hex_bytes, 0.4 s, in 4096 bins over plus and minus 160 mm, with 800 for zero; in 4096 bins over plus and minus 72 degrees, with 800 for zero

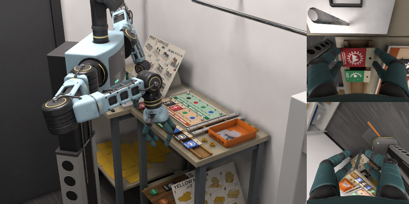R 14 730 1190, 17 98 -4, -96 17 23, 30, tips 19 -23 131, 19 23 131, -19 23 131, -19 -23 131. L -70 999 2014, 0 100 0, 86 0 51, 75, tips 19 44 131, 19 -47 131, -19 -46 131, -19 45 131. Base. Camera 1018, -1 44 90, 100 2 0

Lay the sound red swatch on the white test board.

8078077FE800800800BA68008008008008008008008008008008008006A8B636F280080080077080080080080080080080080F800800800800800800800
